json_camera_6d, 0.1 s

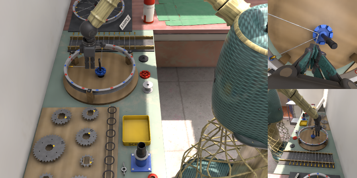R -237 -127 1590, -8 70 71, 9 71 -69, 1. Base. Camera 1130, 0 -70 -72
{"arm": {"position": [-0.237, -0.127, 1.590], "rotation": [0.992, -0.008, 0.124, 0.093, 0.715, -0.693], "gripper": 0.001}, "base": [0.000, 0.000, 0.000]}

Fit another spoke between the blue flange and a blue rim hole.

{"arm": {"position": [-0.237, -0.124, 1.594], "rotation": [0.992, -0.003, 0.124, 0.089, 0.715, -0.693], "gripper": 0.000}, "base": [0.000, 0.000, 0.000]}
